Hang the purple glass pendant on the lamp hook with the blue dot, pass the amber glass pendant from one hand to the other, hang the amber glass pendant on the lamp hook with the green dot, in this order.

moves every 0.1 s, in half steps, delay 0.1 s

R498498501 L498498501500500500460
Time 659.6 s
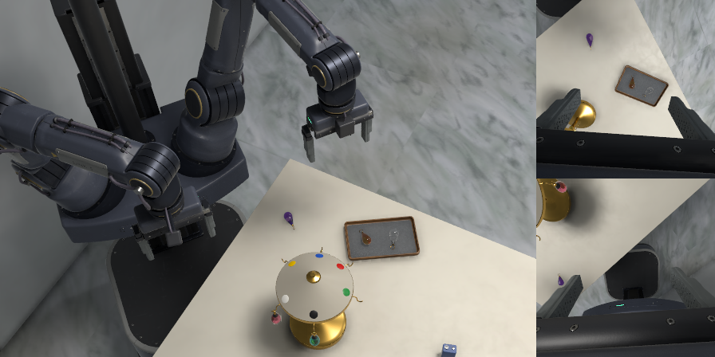C555 R435788417500600500407500464110e365729451 L512792471500600500593500536110e470724536

L496500501500508500460
L492506502501522502460
L486514502502538506500
L480524502504552507500
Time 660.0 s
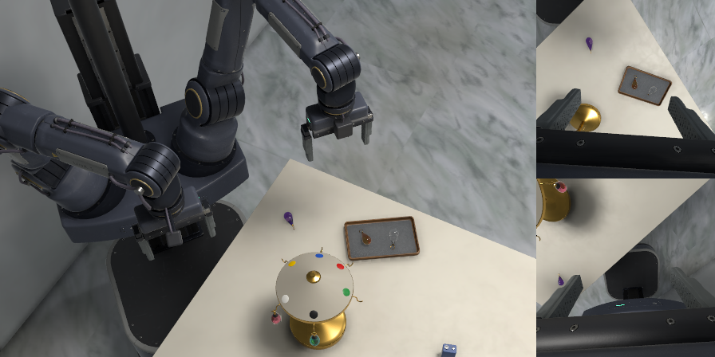C555 R435788417500600500407500464110e365729451 L511793471499600501597501525102e470724536

L475530501502558508460
L473534502500562508460
L471536503500562508470
L471538501501562510500
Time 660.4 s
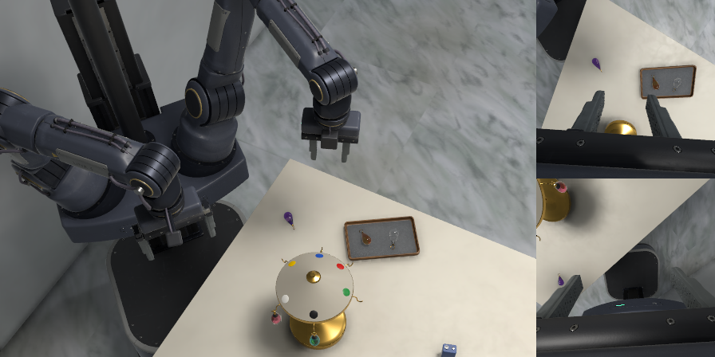C555 R435788417500600500407500464110e365729451 L506801471494600504598507481044e471725535

L471538501499562511500
L471536503499562511500
L470538503497562511500
L471538501495560512500
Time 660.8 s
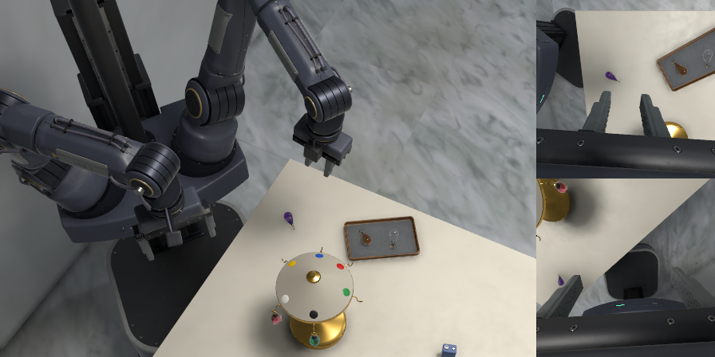C555 R435788417500600500407500464110e365729451 L500809471488599508578514439036e472725532

L471540503495560512500
L471540503495560512500
L471540503496560514500
L471540503494560514500
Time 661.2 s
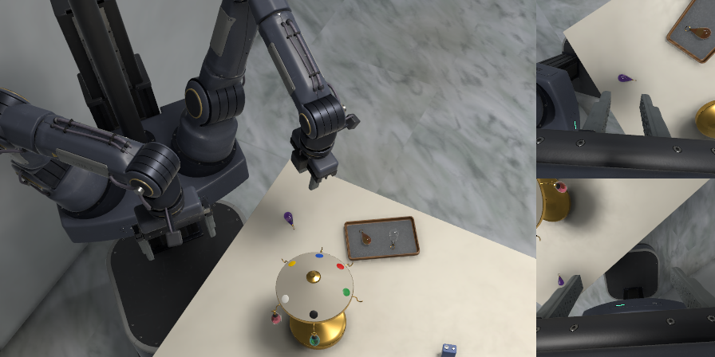C555 R435788417500600500407500464110e365729451 L494818471483598512540518410036e475725529

L471542501492560515500
L470544503492560515500
L470548503490560516500
L471550503490558516500
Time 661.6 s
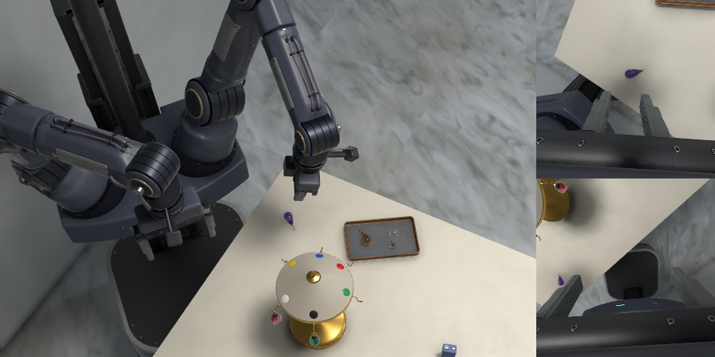C555 R435788417500600500407500464110e365729451 L488828471478596516494515401036e478727523

L472554505490556516500
L474556504488554516500
L477552505490546514500
L483548505493534511500
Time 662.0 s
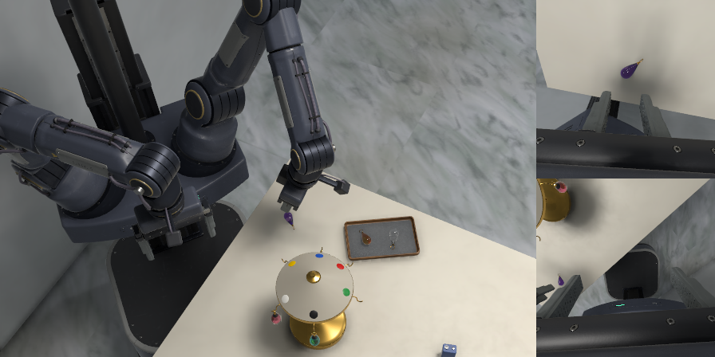C555 R435788417500600500407500464110e365729451 L483841472473595518454504412036e484730516

L489532504495520506500
L494512502
hold
L499498503
